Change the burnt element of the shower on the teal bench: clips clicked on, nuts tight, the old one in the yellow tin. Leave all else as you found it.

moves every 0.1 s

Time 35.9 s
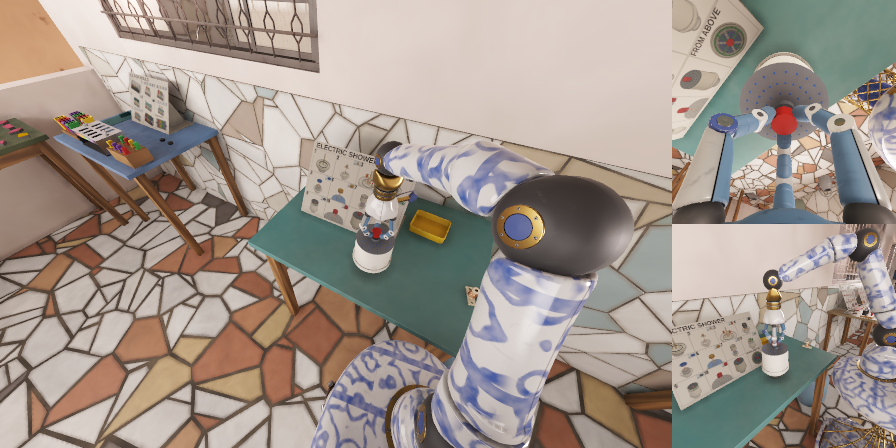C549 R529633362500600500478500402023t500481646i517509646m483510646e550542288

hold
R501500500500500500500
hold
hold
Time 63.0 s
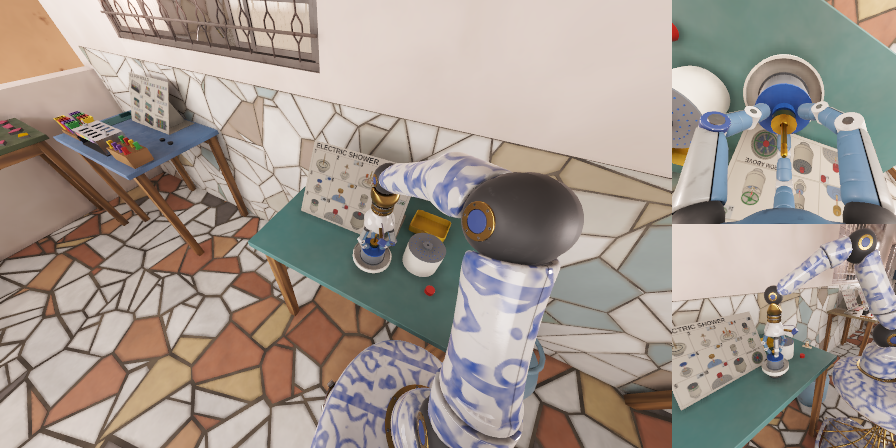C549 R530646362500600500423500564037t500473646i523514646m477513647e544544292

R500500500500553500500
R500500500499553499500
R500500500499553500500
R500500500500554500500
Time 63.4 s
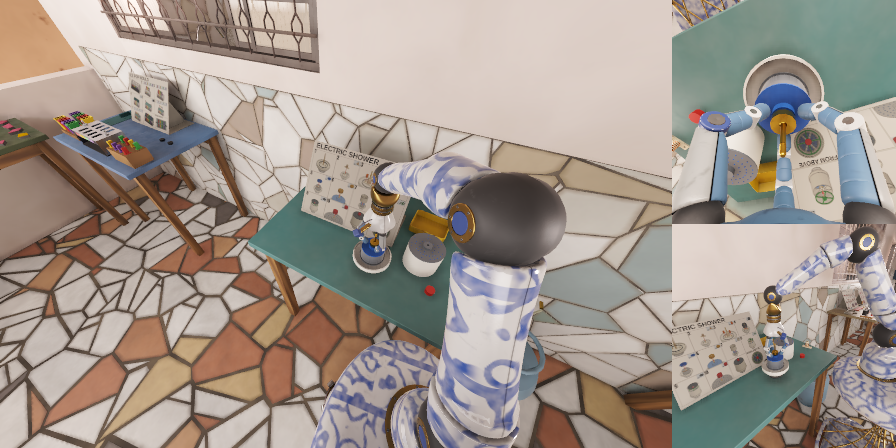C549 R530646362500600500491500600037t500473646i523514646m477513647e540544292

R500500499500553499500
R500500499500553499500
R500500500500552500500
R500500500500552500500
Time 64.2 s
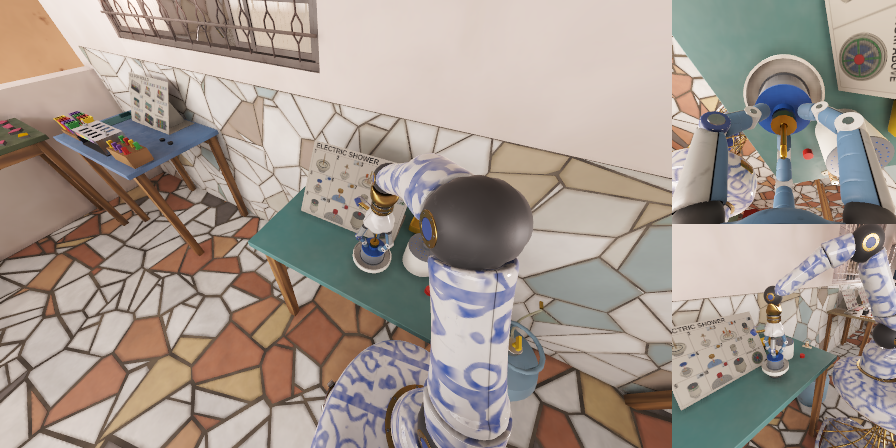C549 R530646362500600500600500507037t500473646i523514646m477513647e532544291

R500499500500553500500
R500499499500552499500
R500500499500550499500
R500500500500531500500
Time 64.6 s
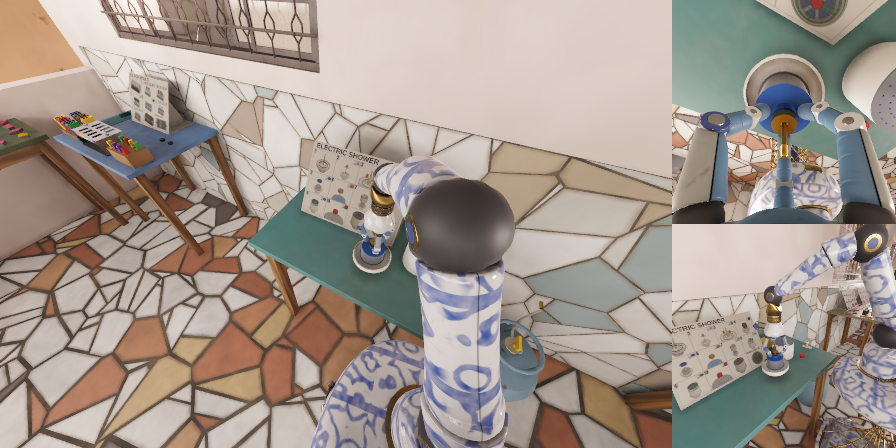C549 R530646362500600500579500438037t500473646i523514646m477513647e528545290

hold
hold
hold
Rt500504500i497497500m504497500
hold
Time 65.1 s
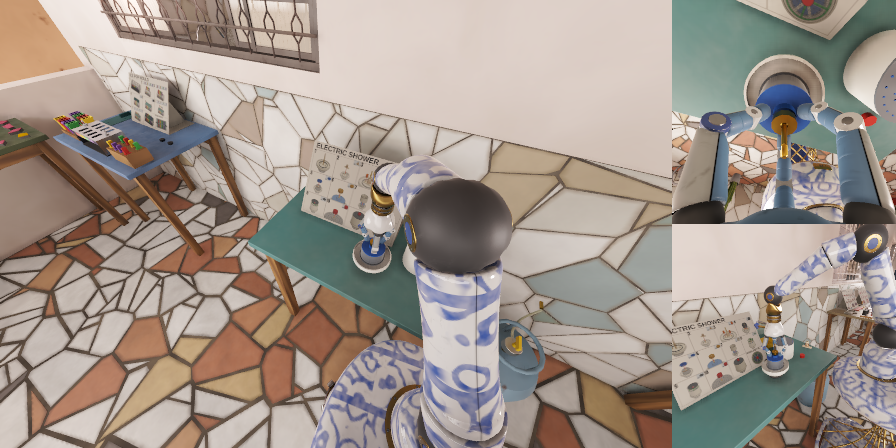C549 R530646362500600500576500435034t500475646i522512646m479512647e527545290

Rt500504500i496498500m505497500
Rt500504500i496498500m505497500
Rt500504500i496498500m501500499
Rt500504500i496498500m500500499
Rt500501500i499499500m503498499
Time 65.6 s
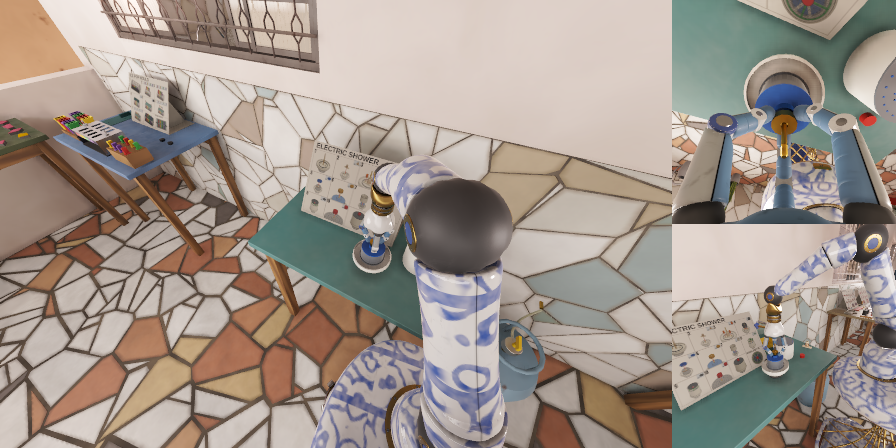C549 R530646362500600500576500435025t500480647i518510647m482510647e527545290

Rt500506498i492495496m512493496
Rt500510495i486491492m518490492
Rt500511495i485492492
R500500500500489500500m515491492
R500500500500467500500i486492493
R500499500500452500500
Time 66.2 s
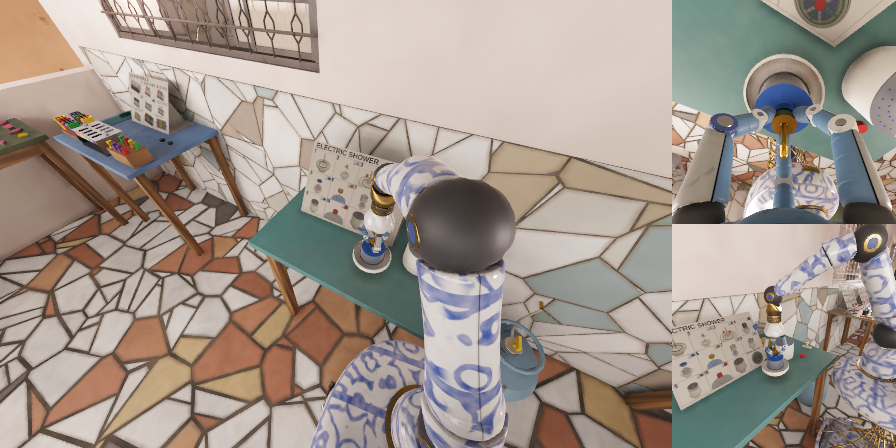C549 R530646362500600500589500454023t500481646i517511646m483510647e528544290

R500499500500447500500t500511495i486490492m517491491
R500499500500446501500t500513494i484489491m519490490
R500499500500447501500t500514492i482488489m521489488
R500499500501448501500t500515493m521488488
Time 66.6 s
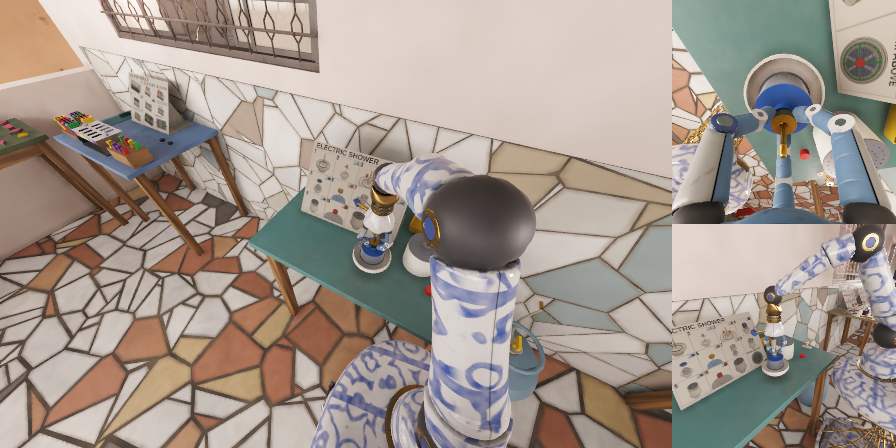C549 R530646362500600500595500531023t500481646i517510646m483510647e533544291

R500499500501448501500
R500499500500446500500
R500499500500447500500
R500499500500447501500
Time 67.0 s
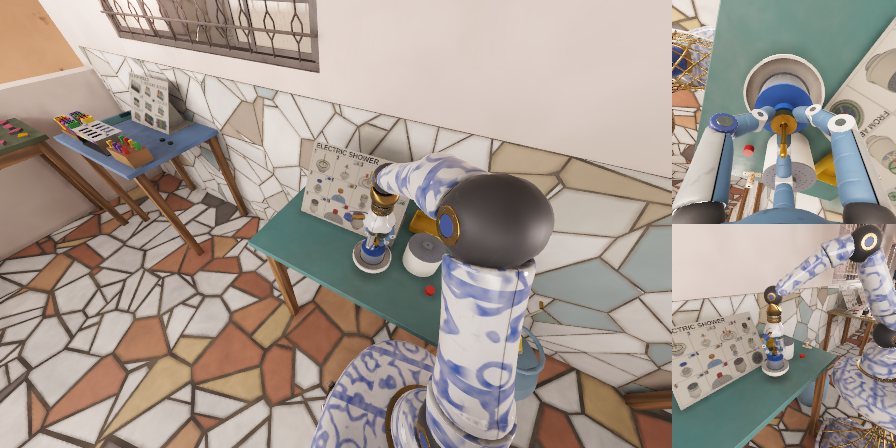C549 R530646362500600500545500589023t500481646i516510646m483510647e537544291

R500499500500447501500
R500499500500447500500
R500499500500447500500
R500499500500448500500
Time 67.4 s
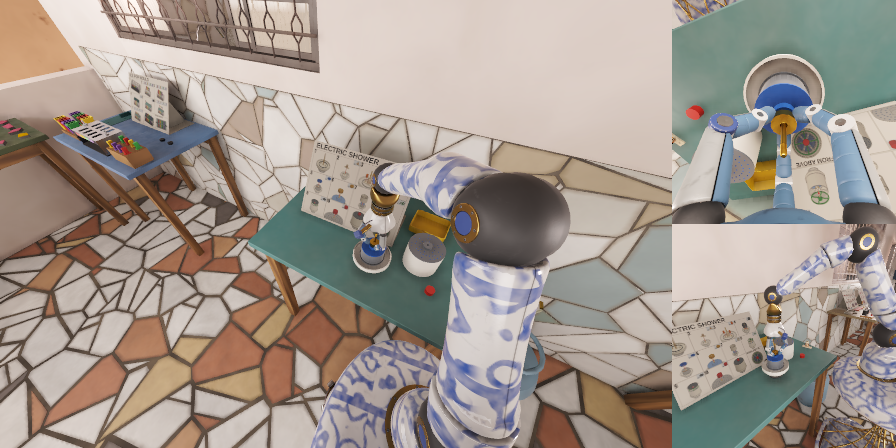C549 R530646362500600500468500595023t500481646i516510646m483509647e541544292

R500499500500447501500
R500499500500446501500
R500498500500447500500
R500498500500447500500e506501500
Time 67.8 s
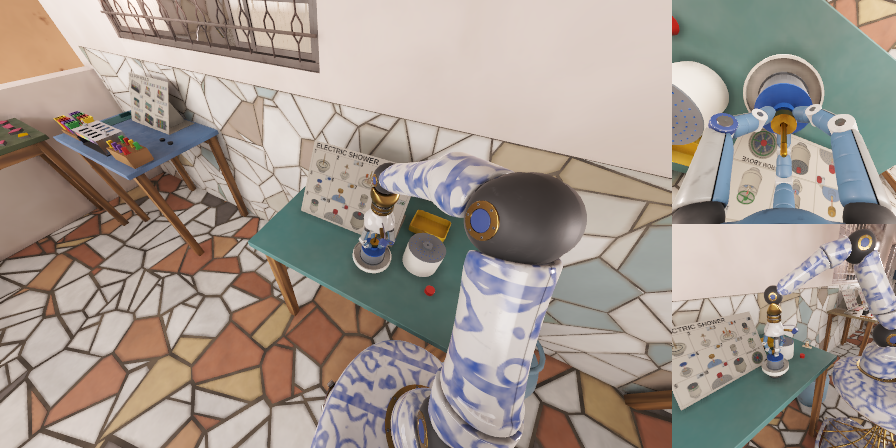C549 R529646362500600500410500544023t500481646i517510646m483509647e545544292

R500499500500447500500
R500498500500446500500t500515492i482487489m519489488
R501498500500447500500
R501498500500446501500
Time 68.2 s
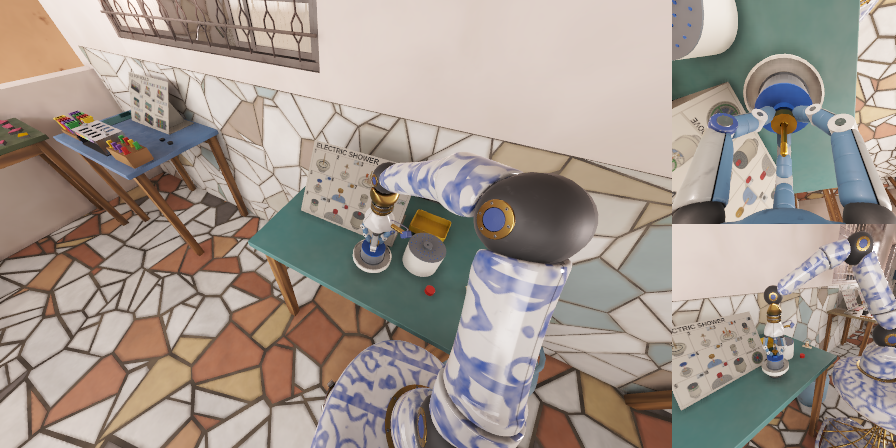C549 R529646362500600500406500467022t500481646i517510646m484510646e548545293

R501498500500447501500
R501498500500447500500
R501498500501447500500
R501498501501459500500
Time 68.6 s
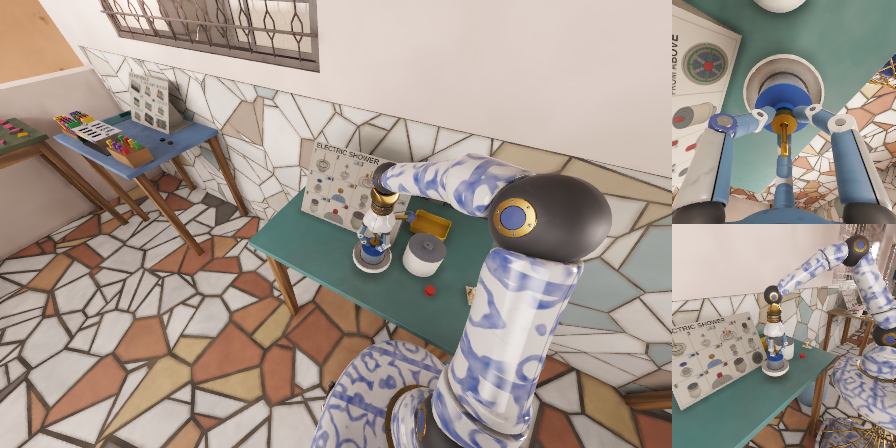C549 R530646361500600500458500409023t500481646i517510646m483510646e554546293

R500498501500480500500m519487489
hold
hold
Rt500511495i487489492m515490492
Rt500504499i495496498m505497498
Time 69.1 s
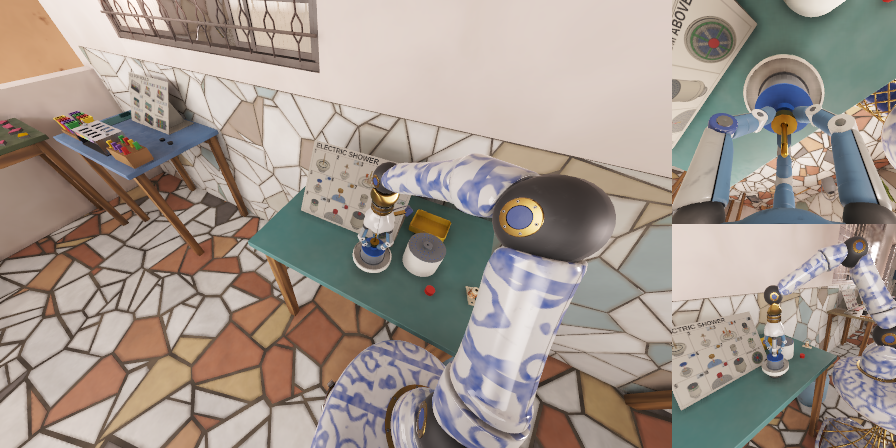C549 R529646362500600500475500403023t500481646i517510646m483510647e555546294

Rt500499500i501500500m500501500
R501499500t500499500i501501500m499501500
Rt500498499i501500499m499500499
Rt500497499i501500499m499500499
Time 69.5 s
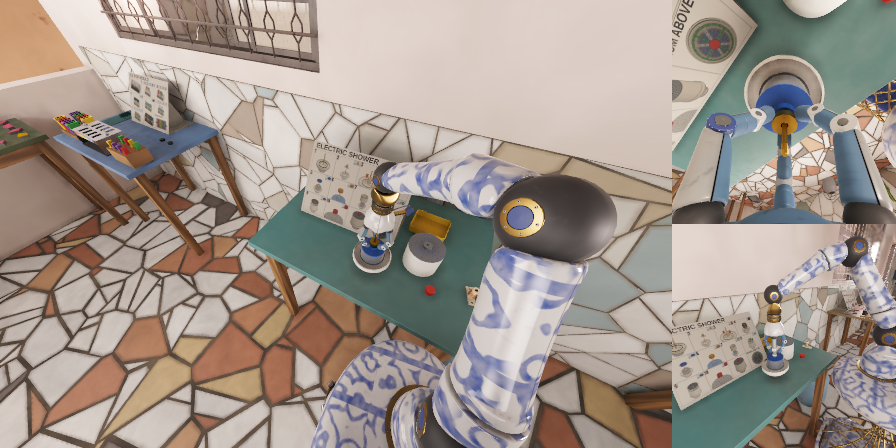C549 R530646362500600500475500403028t500479646i519512646m481512647e555546294

R500500500500500500500t500495500i504502500m496502499
Rm495502500
Rt500497501m496502500
Rt500498501i502500500m499501500
hold
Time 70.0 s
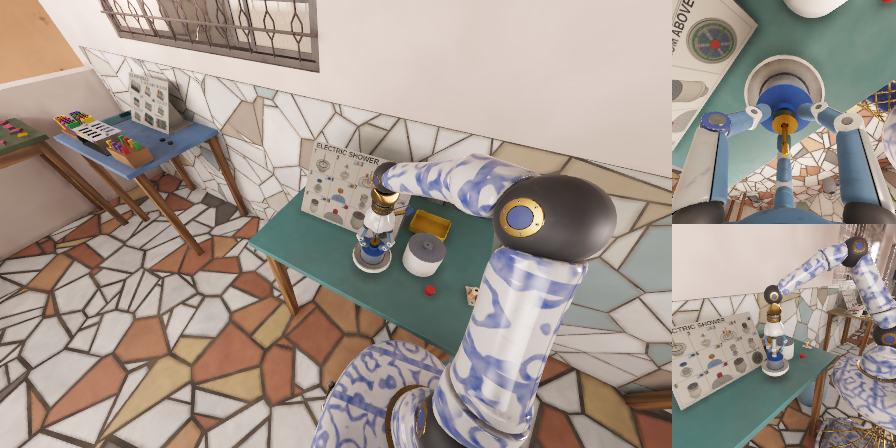C549 R530646362500600500475500403037t500474646i523513646m476514646e555546294

Ri501500500
R500500500500504500500m500499500
R500500500500522500500
R500500500500542500500
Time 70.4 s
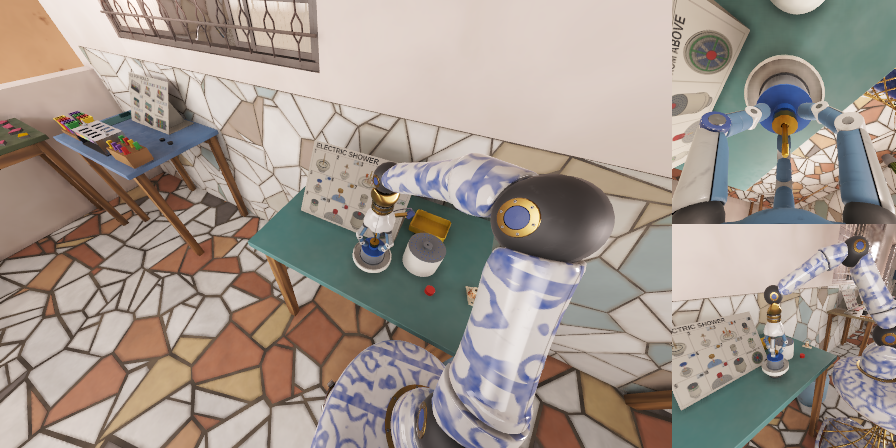C549 R530646362500600500454500411038t500473647i523513646m476513646e554546294

R500500499500551500500
R500499500500553500500
R499499500500553500500
R499500500499554500500
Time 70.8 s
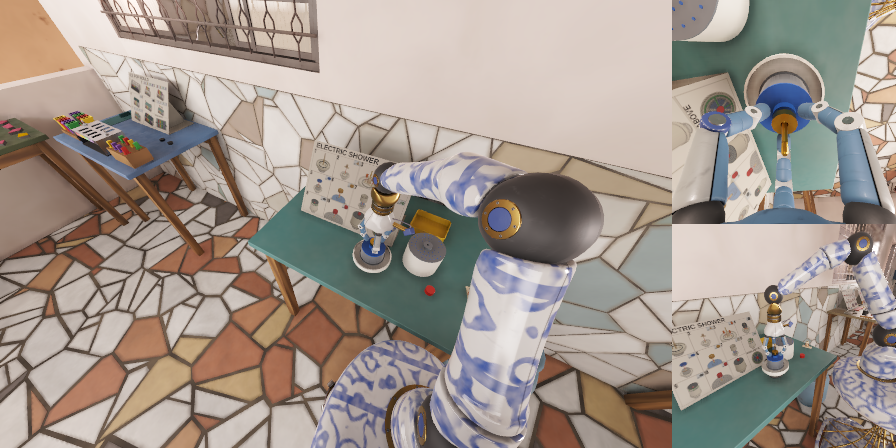C549 R529646362500600500404500471038t500473647i523513646m476513646e549545292

R500500500499553500500
R500500500500553499500
R500500499500553499500
R500500500500553500500
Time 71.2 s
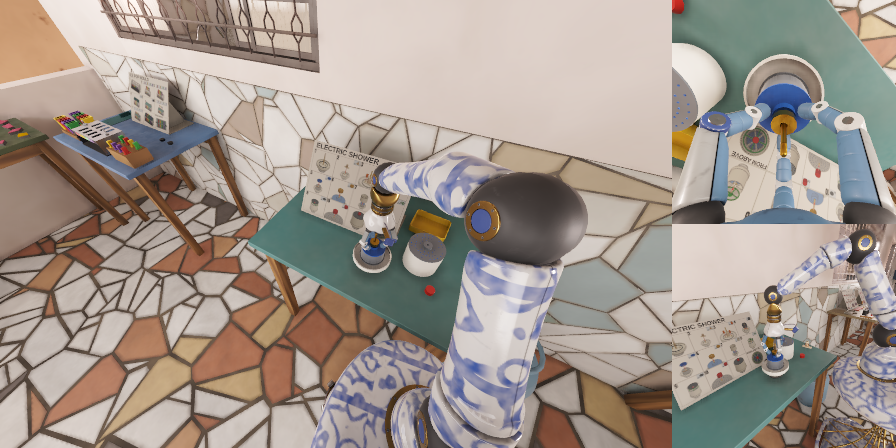C549 R530646362500600500412500548038t500473647i523513646m476513646e545544292

R500499500500553500500
R500499500500553500500
R500500500500553500500
R500500500500552500500
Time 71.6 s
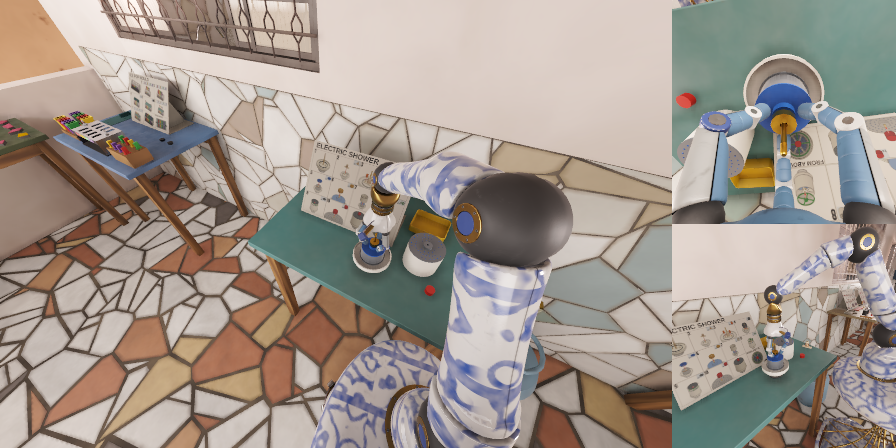C549 R530646362500600500473500596038t500473647i523513646m476513646e541544291

R500500500500552500500
R500500500500552500500
R500500500499553500500
R500500500499554500500
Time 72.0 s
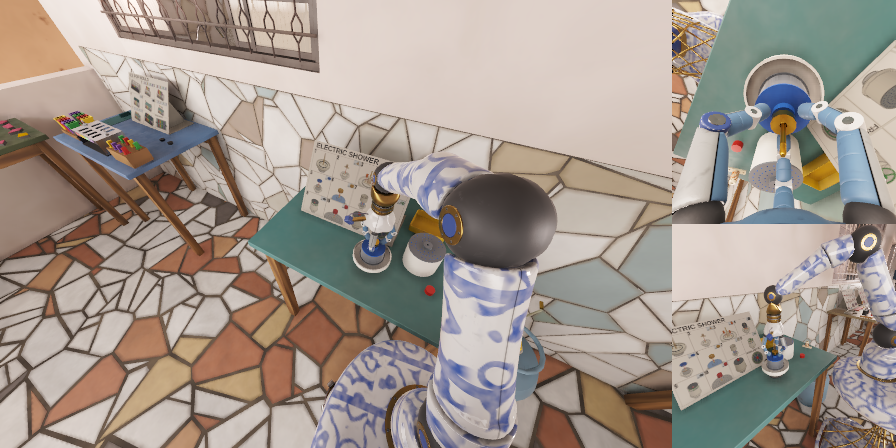C549 R530646362500600500548500588038t500473647i523513646m476513646e537544291

R500500500500554499500
R500500499500554499500
R500500499500553500500
R500500500500552500500
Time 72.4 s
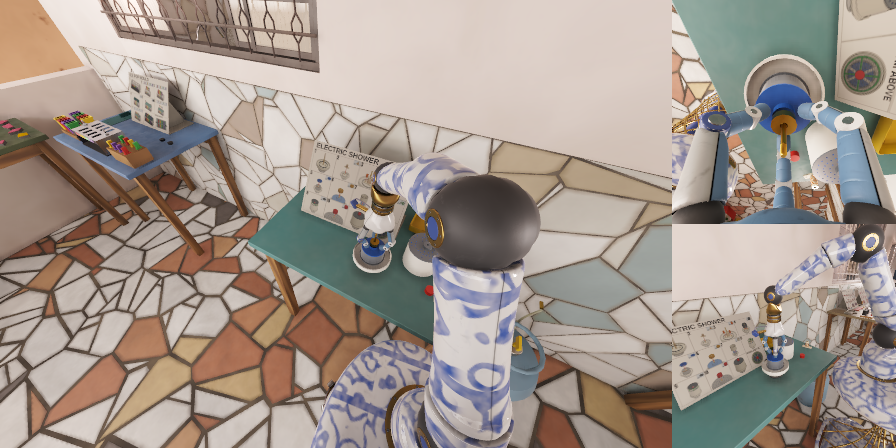C549 R530646362500600500597500526038t500473647i523513646m476513646e533544291

R500500500500552499500
R500500500500553499500
R500500499500554500500
R500500499500550500500
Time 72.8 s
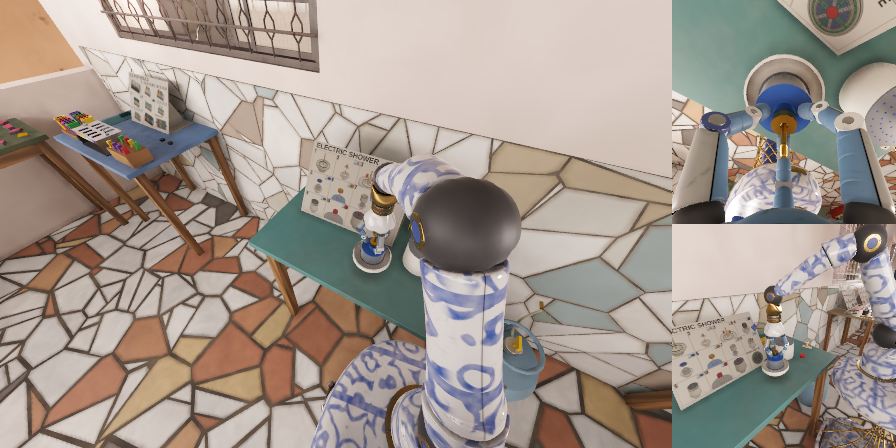C549 R530646362500600500586500450038t500473647i523513646m476513646e529544290

R500499500500531499500
hold
R500500500500501500500
R500500500
Rt500503500i498499500m502499500
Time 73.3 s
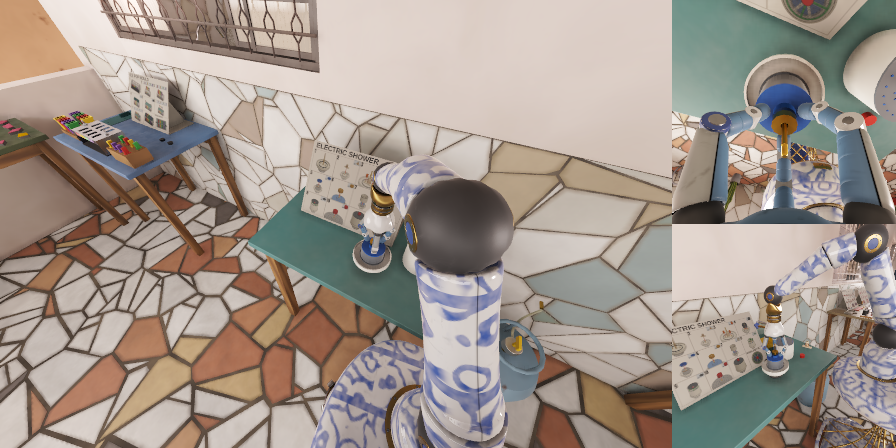C549 R530646362500600500576500435037t500474647i523513646m476513646e527545290

Rt500505500i496498500m504498500
Rt500505500m504498500
Rt500505500i496498500m504498500
Rt500505500i496497500m504498500
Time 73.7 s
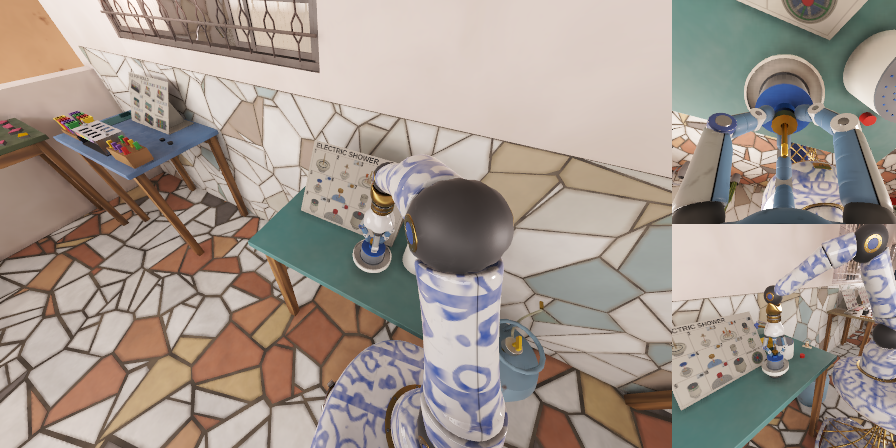C549 R530646362500600500576500435027t500479647i519511647m481511646e527545290

Rt500499500i496497500m504498500
Rt500499500i500499500m504498500
Rt500507497i493496497m507496497
Rt500515494i485492492m514492492
hold
R500500500500497500500
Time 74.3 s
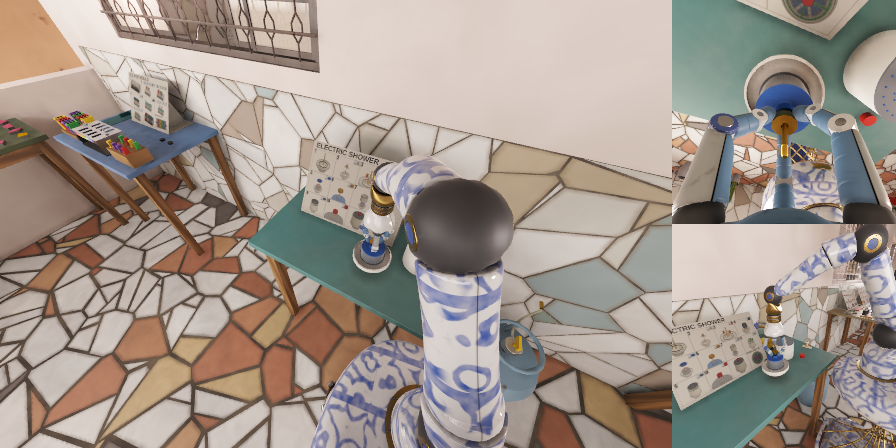C549 R530646362500600500576500435023t500481646i517510646m483510646e527545290

R500500499500478500500t500512495
R501499499500458500500
R500499500500448500500i486491492m514492492
R500499500500446501500t500514493i484490491m516491491
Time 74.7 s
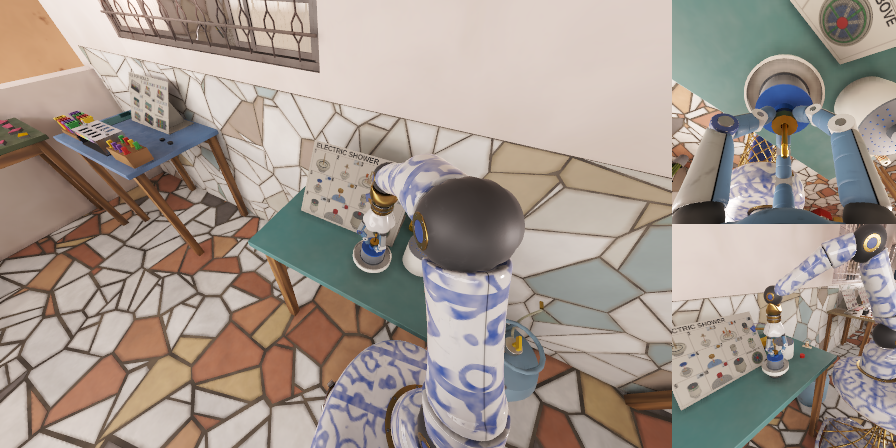C549 R529646362500600500598500481023t500481646i517510646m483509646e530544290

R501499500500447501500t500516493i482489490m519490490
R501499500500447500500t500516492i481489489m520489489
R501499500500446500500
R501499500500447501500
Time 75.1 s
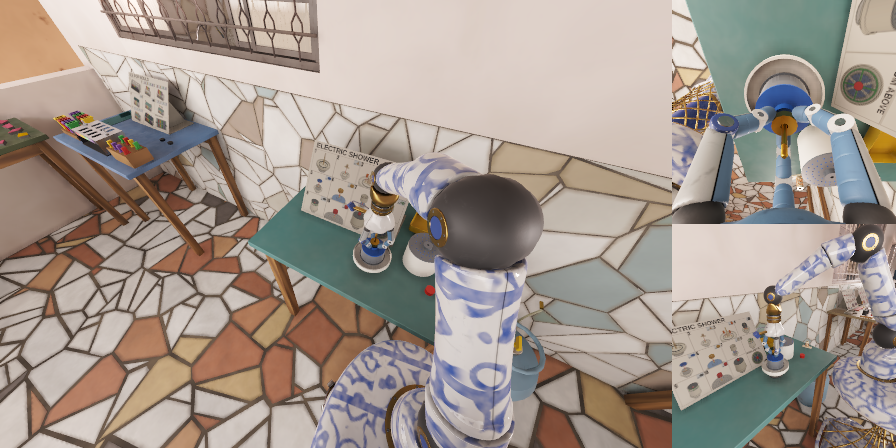C549 R530646362500600500582500557022t500481646i517510646m483509646e534544291

R501499500500447501500
R500499500500447500500
R500499501500447500500
R501499501500447501500
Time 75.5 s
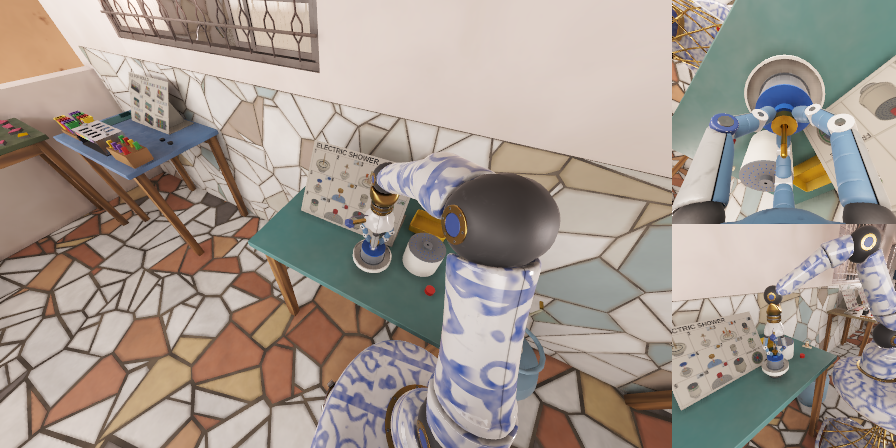C549 R529646362501600500518500598022t500481646i517509646m483509646e538544291

R501499501500446501500
R500499501501447501500e505500500
R500498501501447501500
R500498501500447500500
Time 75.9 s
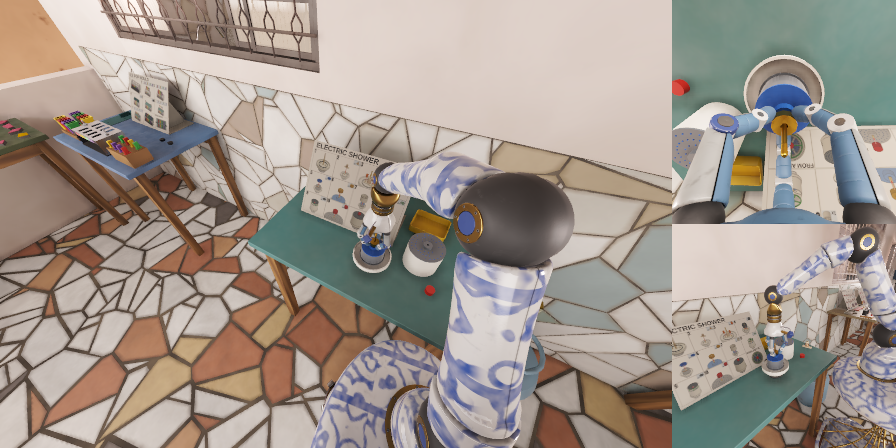C549 R530646362500600500442500581022t500481646i517509646m483509646e541544291

R500499501500447500500
R500498501500447500500
R500498501500446500500
R500498501500446501500
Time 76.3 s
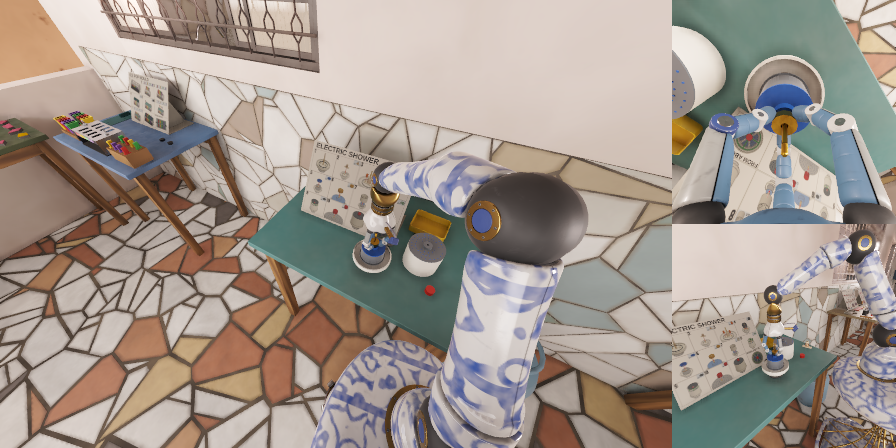C549 R530646362501600500401501516022t500481646i517509646m483509646e545544292

R500498501500447501500
R499498501501447500500
R499498500501447500500
R499498500500447501500
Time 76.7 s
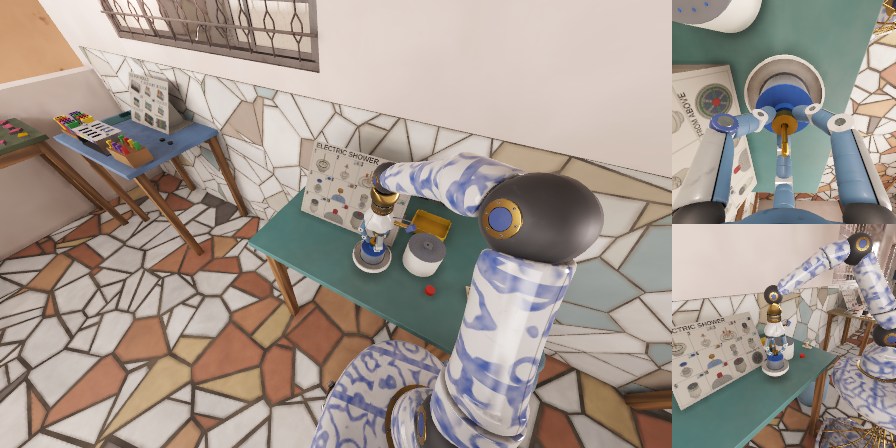C549 R530646362500600500420501440022t500481646i517510646m483510646e550545293

R500498500500447501500
R500498500500451500500
R500498500500469500500
R500498500500488500500
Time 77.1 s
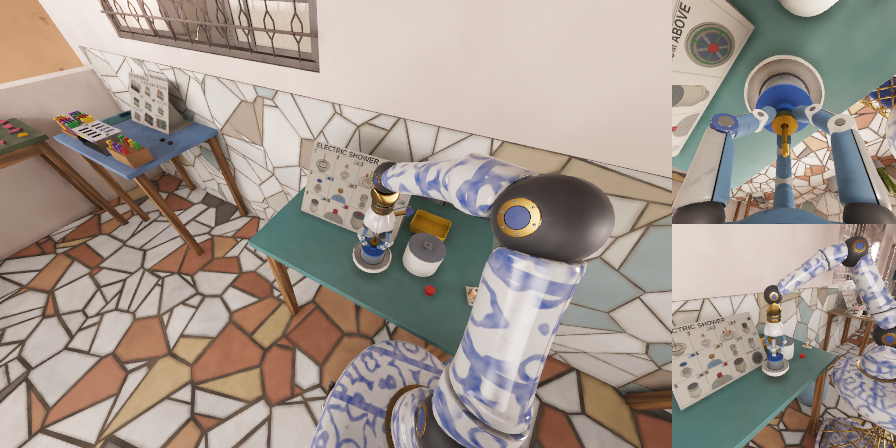C549 R530646362500600500473500404022t500481646i517510646m483510646e554546294

hold
hold
Rt500512495i486492493m515491492
Rt500504499i495497498m505497498
Rt500499500i501500500m499500500
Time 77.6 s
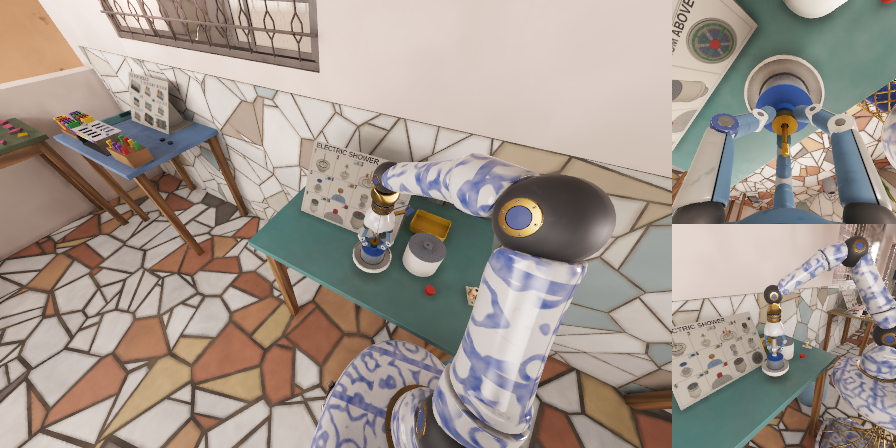C549 R530646362500600500475500403024t500480647i517510647m482510647e554546294

Rt500499500i501501500m499501500
Rt500498499i501501499m499501499
Rt500498499i501501499m499501499
Rt500495500i504503500m496502500
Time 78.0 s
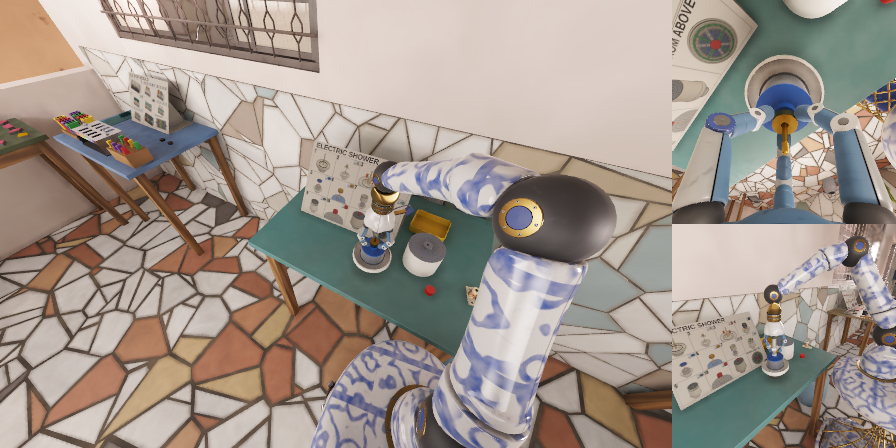C549 R530645362500600500475500403029t500478646i519511646m480511646e554546294

Rt500495500m496502500
hold
Rt500498500
Ri501500500
hold
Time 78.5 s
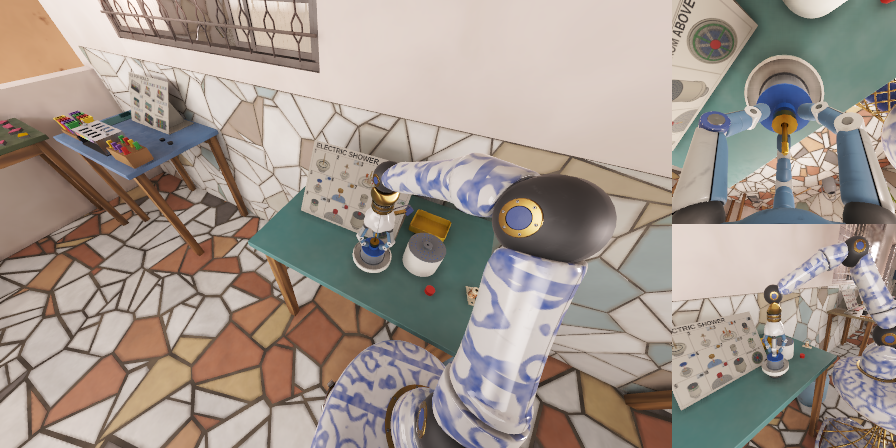C549 R530645362500600500475500403037t500473646i523514647m477513646e554546294

R500499500500504500500
R500499500500522500500
R500500500500541500500
R500500500500551500500
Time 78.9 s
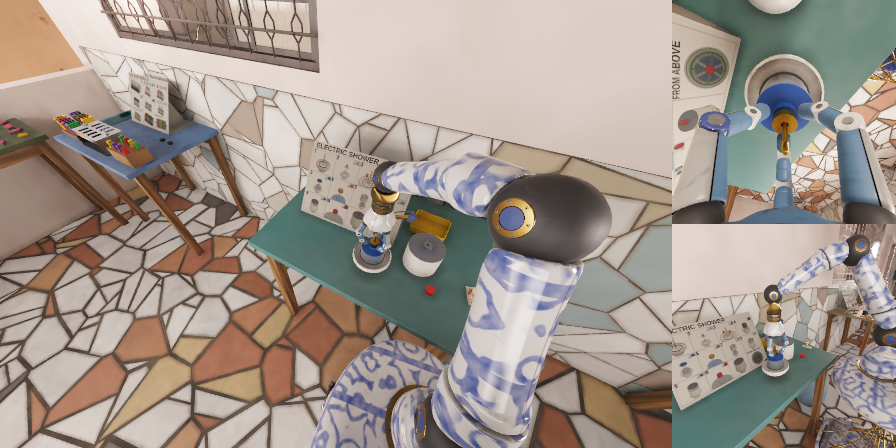C549 R530645362500600500438500422038t500473646i523513647m477513646e552545293

R500499500500553500500
R500499499500553500500
R500500500500552500500
R500500500500553500500
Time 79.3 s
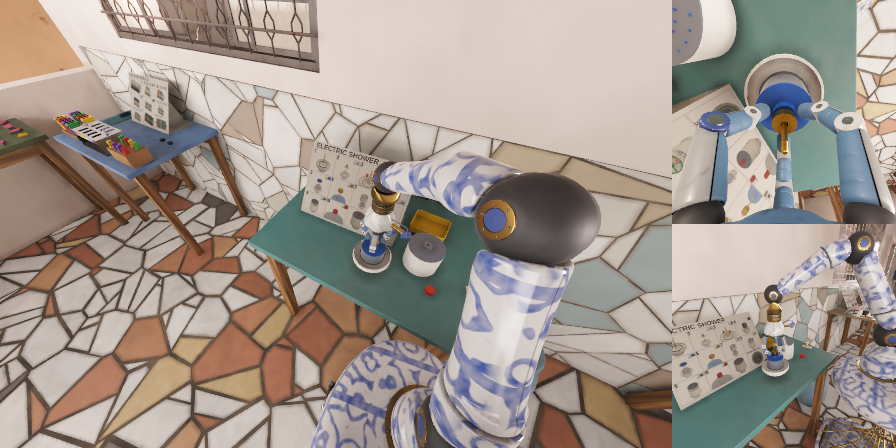C549 R530645362500600500401500489038t500473646i523513647m477513646e548544292

R500499500499553500500
R500499500499553500500
R500500500500553499500
R500500500500553499500
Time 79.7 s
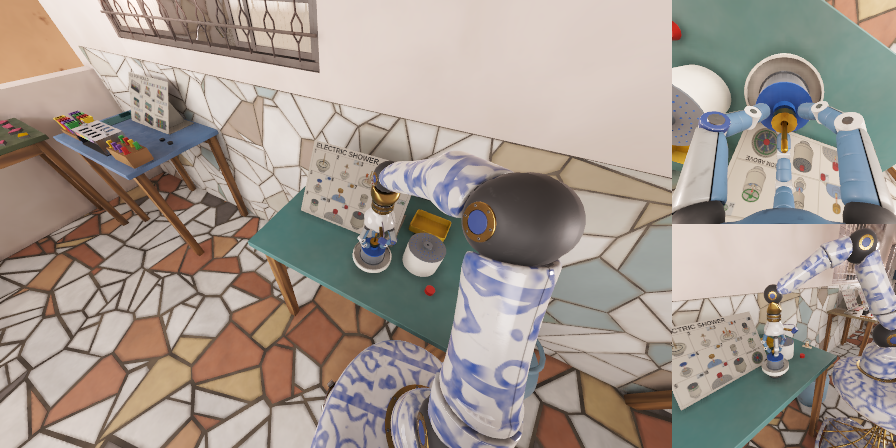C549 R530645362500600500423500564038t500473646i523513647m477513646e543544291

R500500499500553500500
R500500500500553500500
R500500500500552500500
R500500500500553500500
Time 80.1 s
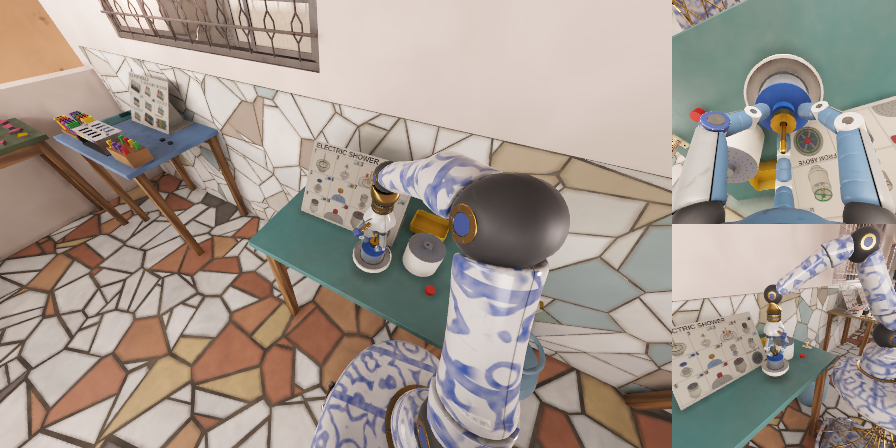C549 R530645362500600500491500600038t500473646i523513647m477513646e540543291

R500500500500553500500
R500499500500553500500
R500499500500554500500
R500500499500553500500
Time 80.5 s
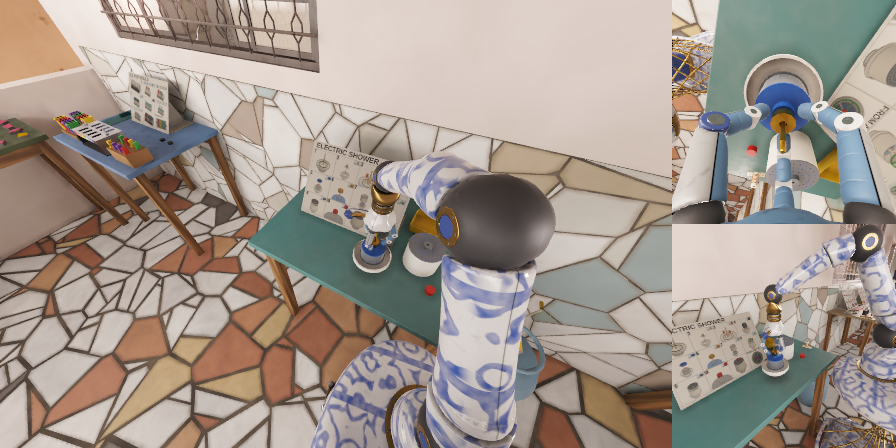C549 R530645362500600500565500576038t500473646i523513647m477513646e536543290

R499500499499553500500
R500500500499553500500
R500500500500553499500
R500500500500553499500
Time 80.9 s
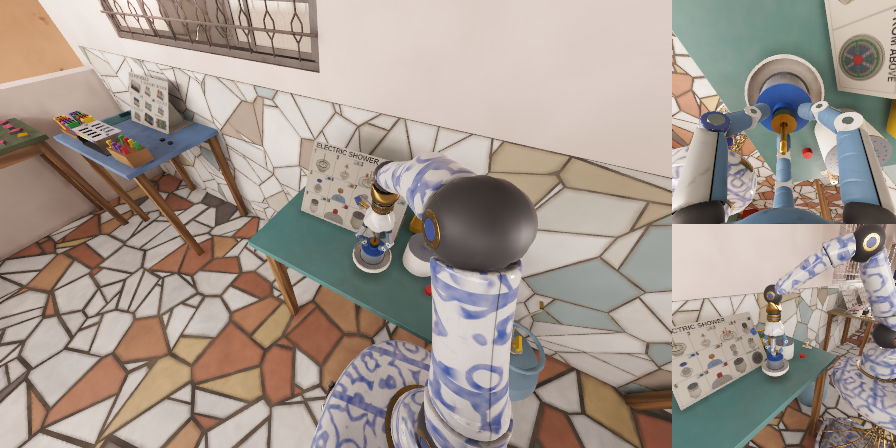C549 R529645362500600500600500507038t500473646i523513647m477513646e532544290

R500500500500554499500
R500500500500553500500
R500499500500549500500
R500499500500531499500
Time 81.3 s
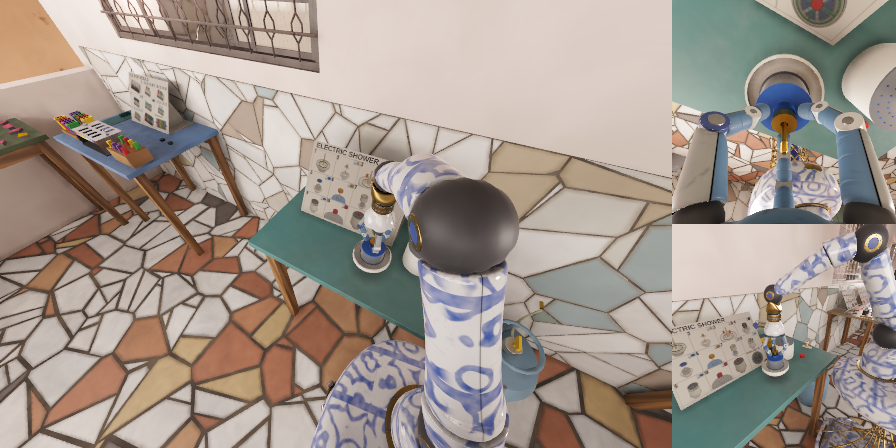C549 R530645362500600500579500438038t500473646i523513647m477513646e528544290

R500500500500512499500
R500500500500502500500
hold
Rt500502500i498499500m502499500
Rt500504500i496497500m504498500
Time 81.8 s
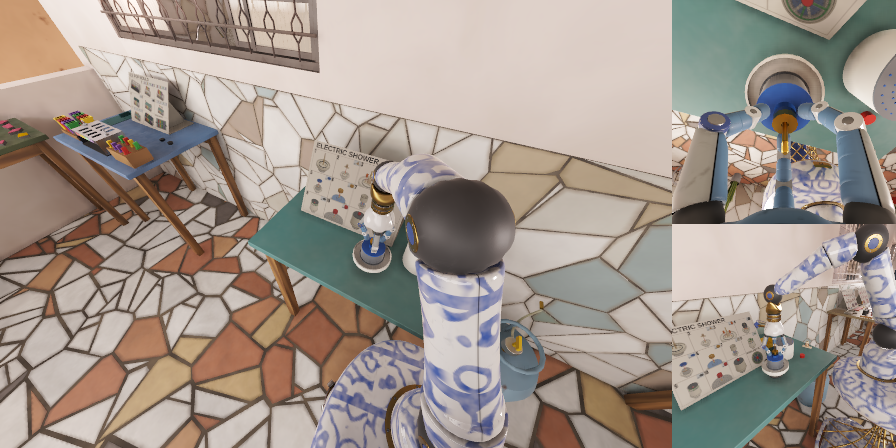C549 R529645362500600500576500435037t500473646i523513647m477513646e528544290

Rt500504500
Rt500504500i496497500m504498500
Rt500504500i495498500m504498500
Rt500504500i495498500m504498500
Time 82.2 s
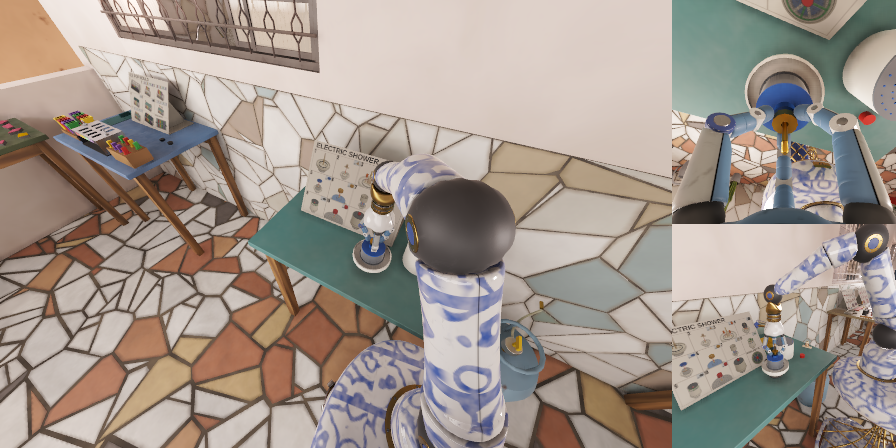C549 R529645362500600500576500435027t500479646i519511647m481511647e528544290

Rt500504500i500500499m500501500
Rt500502499i495497498m504498498
Rt500507496i487493493m512493494
Rt500513494i480488489m519489490
R500500500500496500500t500515493i478488488m521488489
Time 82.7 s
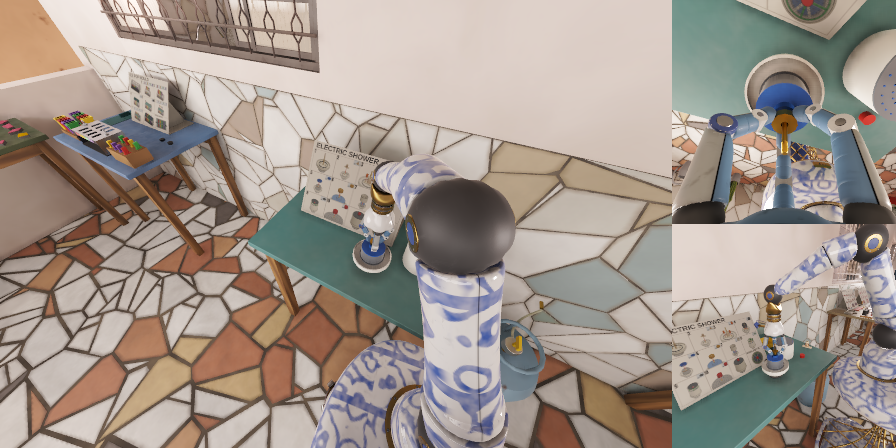C549 R529645362500600500577500436023t500481646i517510646m482509646e528544290

R500499500500478500500m520489489
R500499500500458500500i479488488m520490489
R500499500500449501500m521491489
R500499500500447501500i480487488
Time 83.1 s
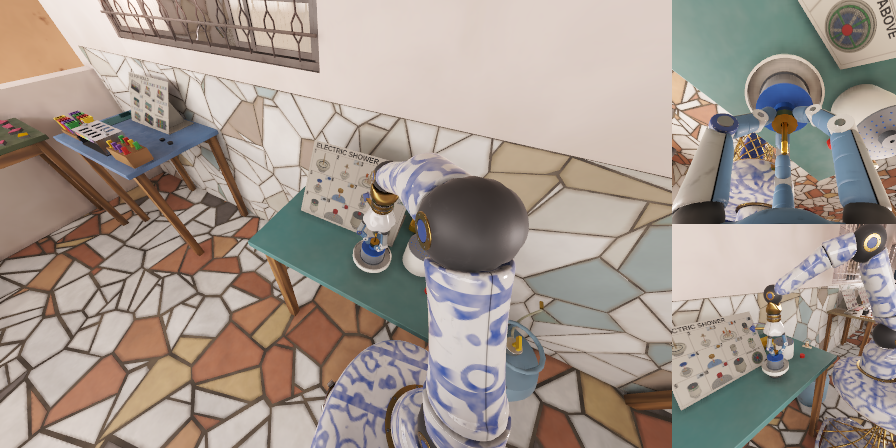C549 R529645362500600500600500490023t500482646i517510646m482509646e530544290

R500498500501447501500
R500498500501447501500
R500498500500446500500
R500498501500446500500
